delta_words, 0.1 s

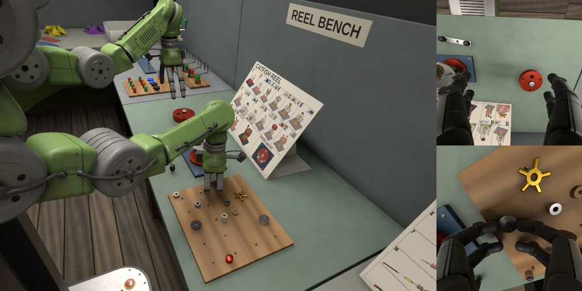R 14 573 590, 0 100 0, 2 0 -100, 24, tips 19 -21 130, 18 19 130, -18 17 129, -18 -18 130. L -153 389 923, 0 100 0, -44 0 90, 126, tips 18 74 147, 18 -74 147, -18 -74 147, -18 74 147. Base. Camera 588, 3 57 82, 100 -6 0

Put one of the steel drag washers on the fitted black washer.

R right 0 close 15t500504498i500494498m500496498r500504499 L right 0 tipaway 0 B500500500
